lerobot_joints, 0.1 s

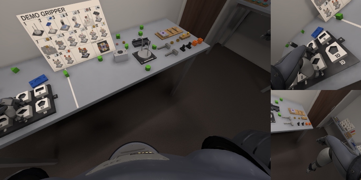R joints 115 98 -69 126 -97 108 -130, 340 -460 307, 0 0 -100, 87 -50 0, 96, tips 15 -12 123, 21 106 124, 4 106 125, -13 107 122, -28 104 102. L joints 76 105 -97 127 46 -49 62, 384 476 29, 0 0 -100, -93 -37 0, 53, tips 15 -12 124, 24 -79 125, 6 -79 125, -10 -42 56, -22 -42 51. Torso joints 628. Base. Camera 119 -11 507, 54 -8 -84, -15 -99 0
{"right_j1.pos": 115.0, "right_j2.pos": 97.9, "right_j3.pos": -68.6, "right_j4.pos": 126.4, "right_j5.pos": -97.0, "right_j6.pos": 108.0, "right_j7.pos": -129.6, "right_grip.pos": 100, "right_thumb_x.pos": 15.0, "right_thumb_y.pos": -12.0, "right_thumb_z.pos": 123.1, "right_index_x.pos": 21.1, "right_index_y.pos": 105.7, "right_index_z.pos": 124.2, "right_middle_x.pos": 4.0, "right_middle_y.pos": 106.3, "right_middle_z.pos": 125.3, "right_ring_x.pos": -12.5, "right_ring_y.pos": 106.7, "right_ring_z.pos": 121.6, "right_little_x.pos": -28.1, "right_little_y.pos": 104.4, "right_little_z.pos": 102.2, "left_j1.pos": 76.4, "left_j2.pos": 105.4, "left_j3.pos": -96.9, "left_j4.pos": 127.1, "left_j5.pos": 46.5, "left_j6.pos": -48.8, "left_j7.pos": 62.2, "left_grip.pos": 55, "left_thumb_x.pos": 14.6, "left_thumb_y.pos": -11.7, "left_thumb_z.pos": 124.3, "left_index_x.pos": 24.2, "left_index_y.pos": -79.5, "left_index_z.pos": 125.5, "left_middle_x.pos": 6.4, "left_middle_y.pos": -79.3, "left_middle_z.pos": 125.3, "left_ring_x.pos": -9.8, "left_ring_y.pos": -42.5, "left_ring_z.pos": 55.9, "left_little_x.pos": -22.1, "left_little_y.pos": -41.8, "left_little_z.pos": 50.6, "t1.pos": 628.4, "forward.pos": 0.0, "left.pos": 0.0, "turn_left.pos": 0.0}

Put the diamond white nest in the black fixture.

{"right_j1.pos": 115.0, "right_j2.pos": 97.9, "right_j3.pos": -68.6, "right_j4.pos": 126.4, "right_j5.pos": -97.0, "right_j6.pos": 108.0, "right_j7.pos": -129.6, "right_grip.pos": 100, "right_thumb_x.pos": 14.9, "right_thumb_y.pos": -12.0, "right_thumb_z.pos": 123.1, "right_index_x.pos": 21.1, "right_index_y.pos": 105.6, "right_index_z.pos": 124.2, "right_middle_x.pos": 3.9, "right_middle_y.pos": 106.3, "right_middle_z.pos": 125.3, "right_ring_x.pos": -12.6, "right_ring_y.pos": 106.7, "right_ring_z.pos": 121.6, "right_little_x.pos": -28.2, "right_little_y.pos": 104.3, "right_little_z.pos": 102.2, "left_j1.pos": 76.4, "left_j2.pos": 105.5, "left_j3.pos": -96.5, "left_j4.pos": 127.1, "left_j5.pos": 47.1, "left_j6.pos": -49.1, "left_j7.pos": 61.8, "left_grip.pos": 56, "left_thumb_x.pos": 14.6, "left_thumb_y.pos": -10.1, "left_thumb_z.pos": 124.3, "left_index_x.pos": 24.2, "left_index_y.pos": -81.0, "left_index_z.pos": 125.5, "left_middle_x.pos": 6.5, "left_middle_y.pos": -80.8, "left_middle_z.pos": 125.3, "left_ring_x.pos": -9.9, "left_ring_y.pos": -42.2, "left_ring_z.pos": 56.0, "left_little_x.pos": -21.7, "left_little_y.pos": -41.8, "left_little_z.pos": 50.6, "t1.pos": 628.4, "forward.pos": 0.0, "left.pos": 0.0, "turn_left.pos": 0.0}
